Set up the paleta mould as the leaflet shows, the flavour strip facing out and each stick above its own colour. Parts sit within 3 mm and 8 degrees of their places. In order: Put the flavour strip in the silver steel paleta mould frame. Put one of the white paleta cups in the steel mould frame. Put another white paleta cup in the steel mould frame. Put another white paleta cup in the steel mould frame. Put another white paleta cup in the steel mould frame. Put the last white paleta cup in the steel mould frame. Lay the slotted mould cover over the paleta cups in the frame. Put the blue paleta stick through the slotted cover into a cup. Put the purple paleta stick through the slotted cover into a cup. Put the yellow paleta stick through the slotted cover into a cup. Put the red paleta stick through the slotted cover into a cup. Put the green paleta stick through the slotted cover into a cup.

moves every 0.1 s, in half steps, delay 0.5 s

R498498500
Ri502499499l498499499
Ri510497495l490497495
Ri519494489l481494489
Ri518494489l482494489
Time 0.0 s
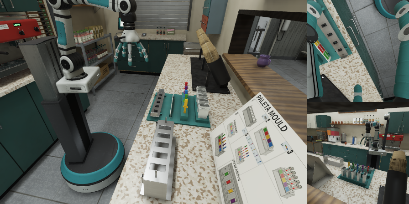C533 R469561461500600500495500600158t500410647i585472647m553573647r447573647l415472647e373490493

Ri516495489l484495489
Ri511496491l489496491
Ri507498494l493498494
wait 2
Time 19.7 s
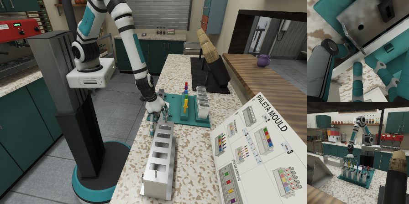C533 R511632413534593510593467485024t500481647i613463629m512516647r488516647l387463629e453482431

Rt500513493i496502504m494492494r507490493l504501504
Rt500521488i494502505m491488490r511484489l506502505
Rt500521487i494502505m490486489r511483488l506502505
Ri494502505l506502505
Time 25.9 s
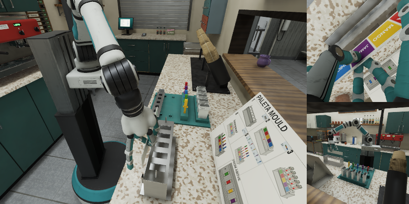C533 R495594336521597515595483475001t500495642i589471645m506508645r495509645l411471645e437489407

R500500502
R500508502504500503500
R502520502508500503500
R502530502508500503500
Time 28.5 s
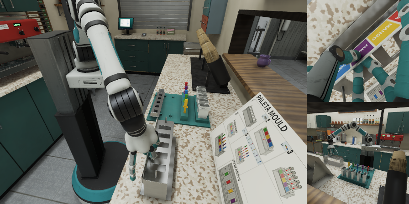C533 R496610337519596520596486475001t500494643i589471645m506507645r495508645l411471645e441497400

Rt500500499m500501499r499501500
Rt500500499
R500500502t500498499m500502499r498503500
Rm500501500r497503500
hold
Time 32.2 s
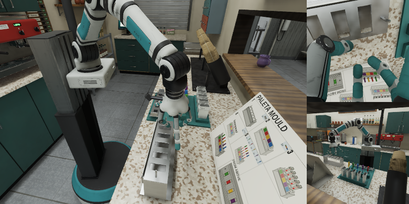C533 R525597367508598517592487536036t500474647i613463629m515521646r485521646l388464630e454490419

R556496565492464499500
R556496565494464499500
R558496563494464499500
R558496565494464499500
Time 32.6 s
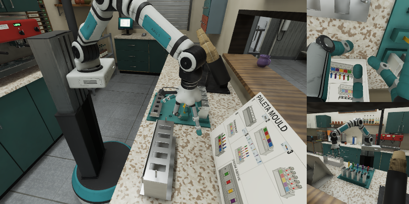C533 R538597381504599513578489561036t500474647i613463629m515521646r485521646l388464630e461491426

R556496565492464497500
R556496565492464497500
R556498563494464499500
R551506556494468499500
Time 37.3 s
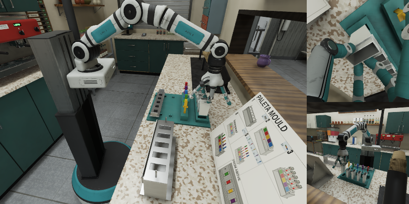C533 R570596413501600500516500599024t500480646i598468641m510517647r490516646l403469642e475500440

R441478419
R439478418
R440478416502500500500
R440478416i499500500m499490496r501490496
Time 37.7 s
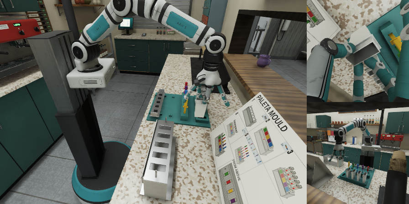C533 R557591395500600500516500599024t500480647i593470644m510516647r490516646l403469642e468494433

R441478419
R441478419
R441478419
R439478418
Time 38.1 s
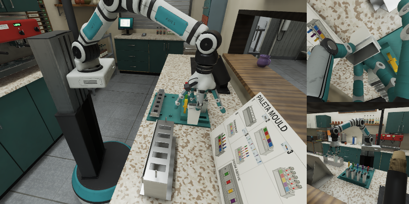C533 R544586377500600501516499599024t500480647i590471645m510516647r489516646l403469642e461491426

R439478418
R439478418500502500500
R441478419
R442480423m500490496r500490496
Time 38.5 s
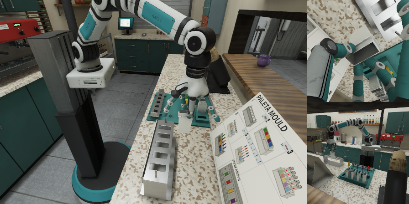C533 R531582358501600501516498599024t500480647i589471645m510516647r489516646l403469642e455491419

R451490434
R460504448
R477514472
R490518490
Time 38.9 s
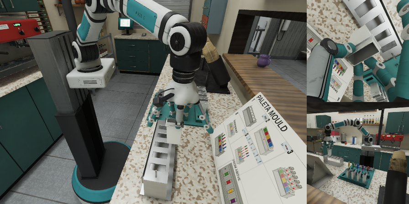C533 R518578339501600502517498599024t500480647i589471645m510516647r489516646l403469642e450493411

R498510502
R497502504m501489496
hold
hold
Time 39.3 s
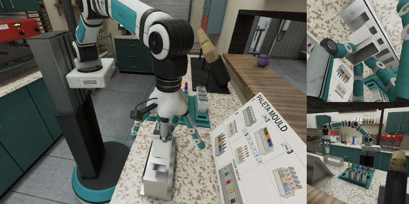C533 R508577325501600502517498598024t500480647i589471645m510516647r489516646l403469642e448498405

R496514501
R494530501502500502500
R495540503
R497544504
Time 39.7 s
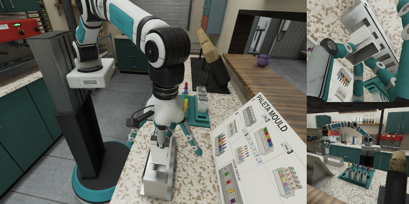C533 R508579325500600502517498599024t500479647i589471645m511516647r489516646l403469642e448498405

R497550504m500490496r499489496
R498556502
R498560502
R498560502
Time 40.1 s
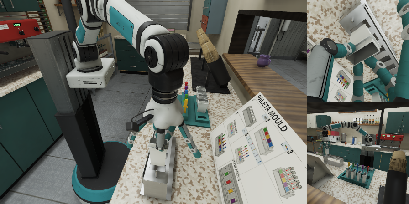C533 R507584325499600503517498598024t500479647i589471645m512516647r489516646l403469642e449500403

R497552504
R497542504
R498530502
R498518502
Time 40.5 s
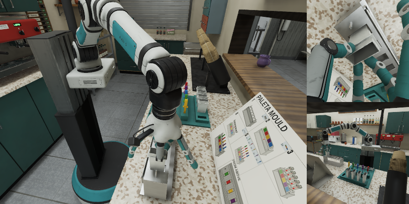C533 R507596325499600503517498598024t500479647i589471645m511516647r489516646l403469642e450504401

hold
hold
R498500502t500508497m499493497r501493497l498499499
Rt500503499m500497499r500497499l499500500
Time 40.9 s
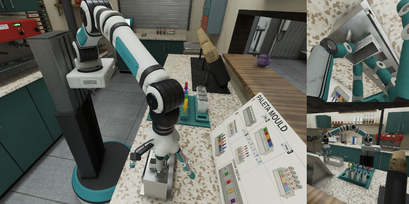C533 R507608325499600503517498598024t500479647i589471645m511516647r489515646l403469642e452508400

Rt500499500m500501500r500501500
Rm501501500r499501500l501500501
Rt500499500m501501500r499501500
Rt500498500m501501500r499501500
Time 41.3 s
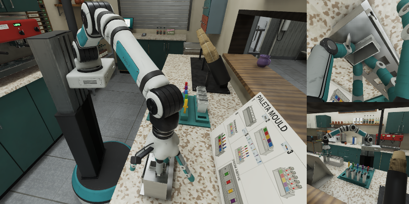C533 R507610325499600503517498598024t500479647i589471645m511516647r489515646l403469642e452508400

Rt500496500i503499499m503503500r497503500l497499498
Rt500495500
Rm502502500r498502500
Rt500496501
hold
Rt500497501
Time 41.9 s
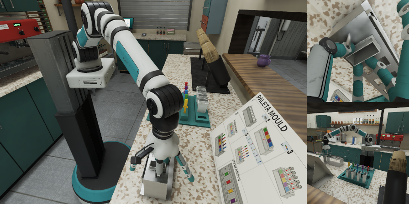C533 R507610325499600502517498598027t500478646i589471645m512517647r488517647l403469642e452508400

hold
Rt500497502
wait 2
R498476502t500496501i503499498m501502500r499501500l498500499
R501454506t500495501i512496493l493498494
R513440531t500499500i513496492m501501500r499501500l491497493
R530444558t500502499i512496492l493498494
R545464579t500503499i510497492
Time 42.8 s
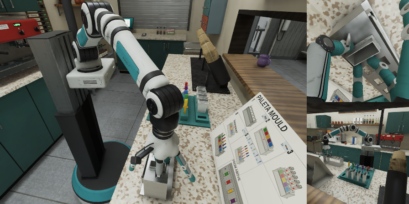C533 R507610325499600502517498598034t500474647i592470644m514520647r486520647l401468641e452508400

R552486588t500503499i508498493l495498495
R553496593500500500500i506498495l494498495
R552496594
R552496594498502498500
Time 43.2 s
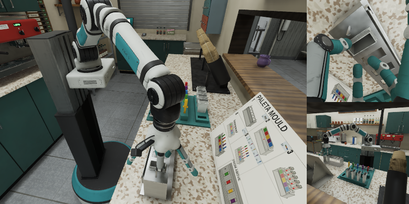C533 R510600329500600502517498598038t500471648i603467637m515521647r485520647l396466637e452501405

R552496594
R553496593
R553494593
R553496593
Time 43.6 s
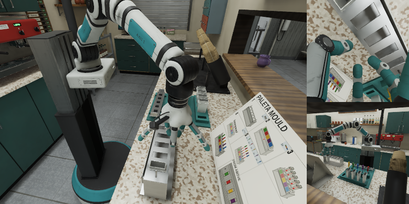C533 R522597348499600502517498598036t500474647i612464629m516521647r485521647l388464630e456495415

R553496593
R553496593500500500500
R553496593
R553496593
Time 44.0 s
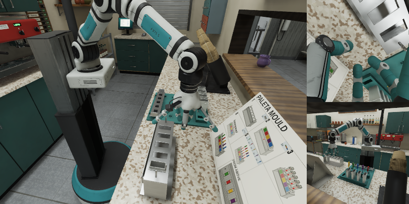C533 R534597369500600501518499598036t500474646i613463629m516521647r485521647l387464630e460491424

R551496592500502498500
R551496592
R553496593
R553496593500500500500
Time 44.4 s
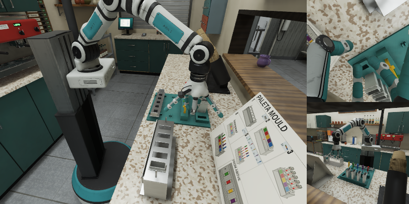C533 R547597389500600500518500598036t500474646i613463629m516521647r485521647l387464630e465491433

R551498590
R543506577
R532514558
R519520532
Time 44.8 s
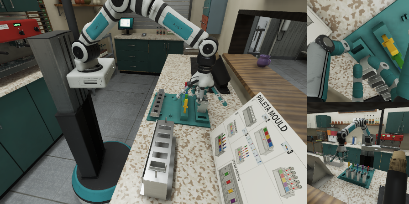C533 R559596410500600500519500598036t500474646i613463629m516521647r485521647l387464630e471494441

R506522511
R498514502
hold
hold
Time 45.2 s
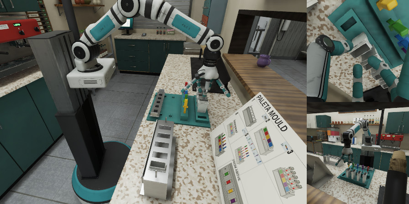C533 R570597428500600500519500598036t500474646i613463629m516521647r485521647l387464630e477499448

hold
hold
R498498498
R497498495
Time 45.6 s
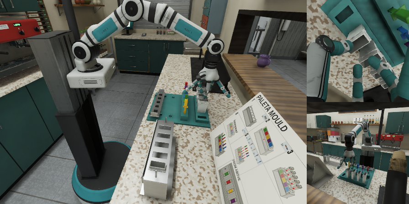C533 R572601431500600500519500598036t500474646i613463629m516521647r485521647l387464630e478501449

hold
hold
R498498500
hold
R498508500
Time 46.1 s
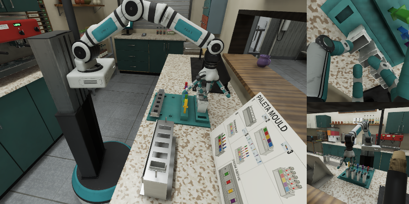C533 R572601431500600500519500598036t500474646i613463629m516521647r485521647l387464630e478501449

R500524500500502500500
R500536500
R498540500
R496536499
R498524500
R498514500
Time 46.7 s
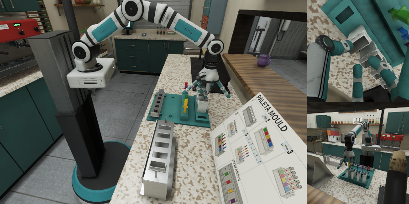C533 R572603431500600500519500598036t500474646i613463629m516521647r485521647l387464630e479502448

hold
hold
Rt500501500m498498500r501499500
Rt500505500m496496500r503496500
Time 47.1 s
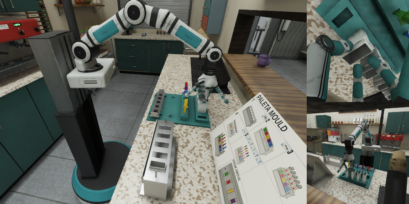C533 R572611431500600500520500598036t500474646i613463629m516521647r485521647l387464630e481505448

Rm496495500
Rt500505500m497495500r503496500
Rm497495500r503496500
Rt500503498m498497498r502498498
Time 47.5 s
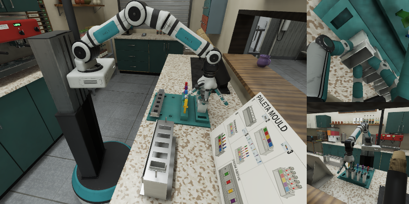C533 R572612431500600500520500598036t500474646i613463629m515521647r485521647l387464630e481506448

Rt500506497i497501502m497495497r503496497l502500502
Rt500507496i495502505m497495496r503496497l505501504
Rt500509496i494502505m496494496r503494497l507502506
Rt500509496i494502505m496493496r503493497l506502505
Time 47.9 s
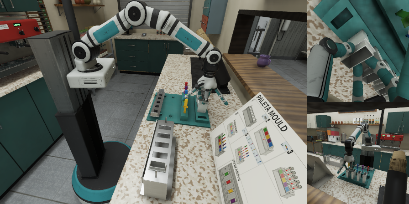C533 R572612431500600500520500598026t500478647i613463629m512517648r487517647l387464630e481506448

Rt500510496i493502506m496492496r503492497l506502505
Rt500510495i496501503m496491496r504492496l506502505
Rl506502504
R498496500
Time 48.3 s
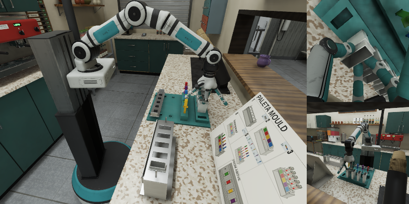C533 R572612431500600500520500598024t500479646i610464632m511516647r489517646l392465633e481506448

R498478500i498501501m497491496r503491496
R496454497l504501502
R490428490i497501502r502491496l505502503
R482414477i496501503l505502503
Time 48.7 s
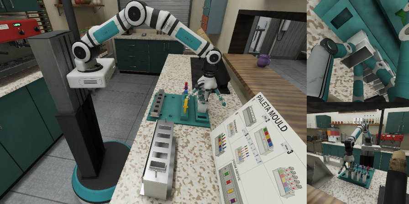C533 R572612431500600500520500598024t500480646i601467639m510516647r489517646l399467639e481506448

R466430451l505502502
R450458428i499500501
R442474417i503499498m498490496l503501501
R440478414
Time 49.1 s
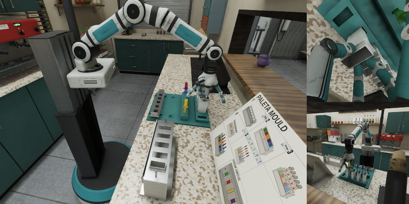C533 R571603430500600500520500598024t500480646i599468640m510516647r489517647l404469642e478501448

R440480414
R440480414
R440478416r501490496l501500501
R440478416
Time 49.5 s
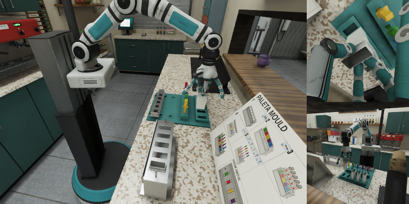C533 R562592416500600500520500598024t500480646i597468642m510516647r489517646l409471644e470492443

R440478416500500500500
R440478416m499490496
R440480416
R440480416
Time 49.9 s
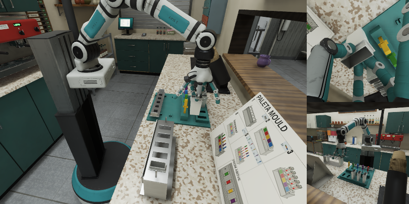C533 R548588397500600500520500598023t500480646i599468640m510516647r489517646l410471645e462487436

R440478416
R440478416
R440478416m500490495r500490496
R440478416
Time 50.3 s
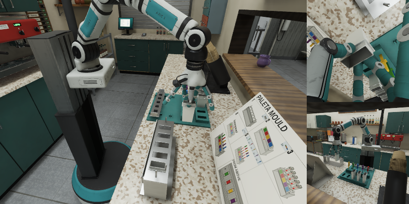C533 R535584378501600501520499598023t500480646i600468640m510516647r489516647l411471645e455484430

R439480418
R441482421
R449490430
R461502446500502500500
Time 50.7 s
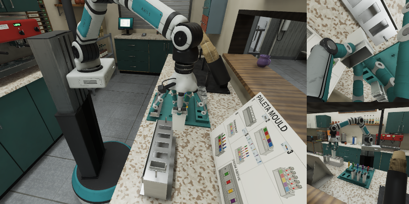C533 R522579359501600501520499598023t500479646i600467640m510516647r489516647l411471645e449484423

R477514472m501490496
R490518490
R496512501
hold
